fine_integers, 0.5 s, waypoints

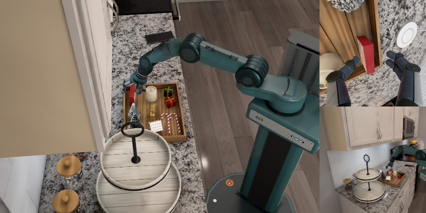R 244 -634 87, 17 -37 -91, 58 -71 40, 50, tips 0 -32 123, 10 32 123, -10 32 123. Camera 1059 257 1280, -51 -45 -74, -65 76 -1
24370,-63427,8701,25708,8871,621,4987,0,-3229,12254,967,3198,12297,-967,3197,12297

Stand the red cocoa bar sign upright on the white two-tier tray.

24360,-63394,5387,25941,8907,389,3556,0,-2298,12103,967,2483,12250,-967,2482,12250
